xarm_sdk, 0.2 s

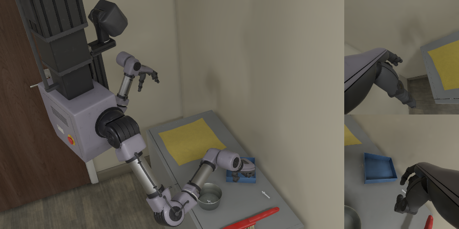R 469 -428 129, 0 0 -100, 100 1 0, 14, tips 15 26 109, 23 67 110, 5 43 74, -11 40 66, -27 38 60. L 509 261 283, 0 0 -100, -100 0 0, 96, tips 15 12 123, 26 -105 124, 5 -106 125, -16 -106 122, -40 -102 103. Base. Camera -471 -1176 1453, 48 62 -62, 75 -66 -7
right.set_servo_cartesian([469.3, -427.8, 128.5, 179.8, -0.2, 90.5])
right.set_gripper_position(127)
right.move_thumb(15.5, 25.7, 108.8)
right.move_index(22.7, 66.8, 109.8)
right.move_middle(5.0, 43.2, 74.0)
right.move_ring(-11.3, 39.8, 65.7)
right.move_little(-27.1, 37.8, 59.6)
left.set_servo_cartesian([509.5, 261.1, 282.9, -179.9, -0.1, -90.0])
left.set_gripper_position(850)
left.move_thumb(15.0, 12.0, 123.1)
left.move_index(25.9, -105.5, 124.4)
left.move_middle(5.0, -106.2, 125.3)
left.move_ring(-16.1, -106.3, 121.7)
left.move_little(-39.7, -102.0, 103.2)
base.move(0.0, 0.0, 0.0)

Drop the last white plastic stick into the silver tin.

right.set_servo_cartesian([467.2, -426.6, 127.3, 179.9, -0.2, 90.5])
right.set_gripper_position(128)
right.move_thumb(15.4, 25.8, 108.8)
right.move_index(22.6, 66.8, 109.8)
right.move_middle(5.0, 43.3, 73.7)
right.move_ring(-11.4, 39.8, 65.8)
right.move_little(-27.1, 37.7, 59.7)
left.set_servo_cartesian([507.6, 262.1, 282.4, -180.0, -0.1, -90.0])
base.move(11.6, -5.9, 0.0)
